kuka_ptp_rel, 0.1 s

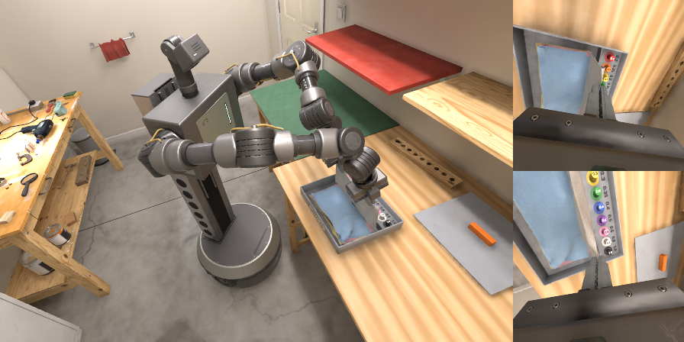R joints 108 -1 -129 51 -49 34 22, 723 -66 148, 21 21 -95, 70 65 30, 2. L joints 114 -7 -122 75 -72 18 122, 609 58 147, 21 20 -96, 70 66 29, 2. Torso joints 664. Base. Camera 713 -656 860, -41 59 -70, 89 43 -16

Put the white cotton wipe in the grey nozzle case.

R: PTP_REL {A1 -0.22, A2 0.64, A3 0.28, A4 1.39, A5 -0.02, A6 -1.13, A7 0.22}
R: GRIP(0.0)
L: PTP_REL {A1 -0.55, A2 -0.01, A3 0.29, A4 0.55, A5 0.17, A6 -0.59, A7 0.74}
L: GRIP(5.2)
